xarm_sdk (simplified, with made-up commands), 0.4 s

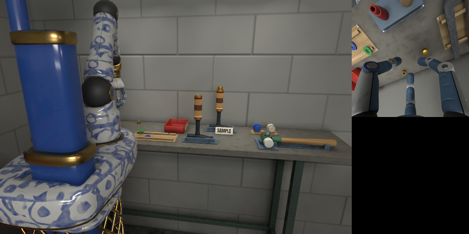R 496 126 138, 0 0 -100, 85 53 0, 40, tips 0 -30 146, 23 13 146, -23 14 146. Base. Camera -684 -406 431, 95 16 -28, 17 -99 -1
arm.set_servo_cartesian([495.7, 125.6, 138.5, 180.0, 0.1, 122.2])
arm.set_gripper_position(237)
arm.move_thumb(0.0, -30.2, 145.7)
arm.move_index(23.1, 13.4, 145.6)
arm.move_middle(-22.9, 13.5, 145.6)
base.move(0.0, 0.0, 0.0)

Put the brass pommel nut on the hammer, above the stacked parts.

arm.set_servo_cartesian([526.0, 169.0, 83.1, 179.8, 0.6, 132.1])
arm.set_gripper_position(260)
arm.move_thumb(0.0, -30.0, 146.9)
arm.move_index(25.6, 15.1, 146.7)
arm.move_middle(-26.3, 14.9, 146.7)
base.move(-0.1, 0.1, 0.0)
